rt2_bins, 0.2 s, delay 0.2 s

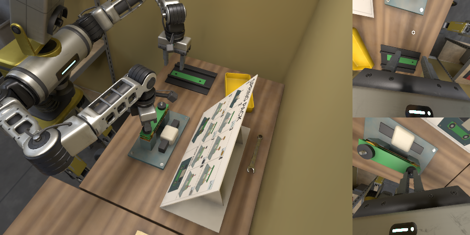R 419 -53 128, 0 0 -100, 62 -78 0, 12. L 400 237 156, 0 0 -100, -100 4 0, 54. Base. Camera 686 -518 823, -21 59 -78, 93 36 2

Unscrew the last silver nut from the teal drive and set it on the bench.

0 128 128 134 128 128 130 254 128 128 128 128 128 128 129 128 128 128
